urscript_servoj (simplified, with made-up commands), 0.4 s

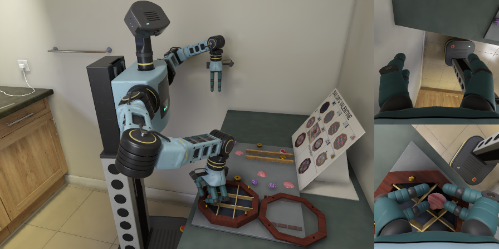R joints 106 79 -127 132 -97 84 109, 302 -307 28, -17 -11 -98, -56 83 0, 19, tips 19 -18 108, 19 17 107, -19 21 108, -19 -20 109. L joints 115 94 -92 130 -76 109 -52, 322 359 221, 0 0 -100, 0 -100 0, 112, tips 19 66 131, 19 -66 131, -19 -66 131, -19 66 131. Torso joints 686. Base. Camera 330 -999 662, -11 89 -44, 99 11 -4
right: servoj([1.8550, 1.3722, -2.2081, 2.3069, -1.7003, 1.4645, 1.9102])
right: rq_move(212)
right: set_thumb([0.019, -0.018, 0.108])
right: set_index([0.019, 0.017, 0.107])
right: set_middle([-0.019, 0.021, 0.108])
right: set_ring([-0.019, -0.020, 0.109])
left: servoj([2.0094, 1.6464, -1.6018, 2.2634, -1.3303, 1.9016, -0.9139])
left: rq_move(0)
left: set_thumb([0.019, 0.066, 0.131])
left: set_index([0.019, -0.066, 0.131])
left: set_middle([-0.019, -0.066, 0.131])
left: set_ring([-0.019, 0.066, 0.131])
set_torso([0.686])
set_base([0.000, 0.000, 0.0000])

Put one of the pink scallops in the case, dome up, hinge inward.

right: servoj([1.8486, 1.3675, -2.2101, 2.3026, -1.7052, 1.4562, 1.9119])
right: set_thumb([0.019, -0.019, 0.108])
right: set_middle([-0.019, 0.017, 0.107])
right: set_ring([-0.019, -0.017, 0.106])
left: set_index([0.019, -0.066, 0.132])
set_base([0.000, 0.000, -0.0001])
